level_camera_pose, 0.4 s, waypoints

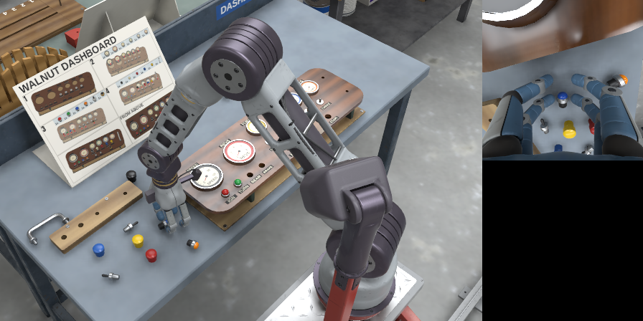R -177 1164 852, 1 100 -1, 54 -1 -84, 27, tips 19 -22 146, 18 22 146, -18 21 146, -18 -21 146. Base. Camera 1184, 0 74 67, 100 0 0
R456791463501600499554499416027t500500500i500500500m500500500r500500500 B500500500

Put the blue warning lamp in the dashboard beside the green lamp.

R456792463500600499554499416026t500502500i500498500m500495500r500506500
